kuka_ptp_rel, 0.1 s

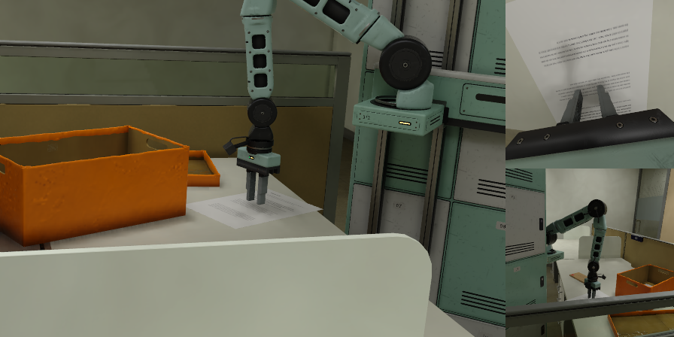R joints 74 54 -2 133 -13 -7 -41, 305 -439 27, 0 0 -100, -36 -93 0, 28. Torso joints 729. Camera 2017 366 596, -87 -42 -25, -45 89 7

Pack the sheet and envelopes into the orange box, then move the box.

PTP_REL {A1 -0.08, A2 0.49, A3 -0.06, A4 -0.24, A5 0.02, A6 -0.26, A7 0.03}
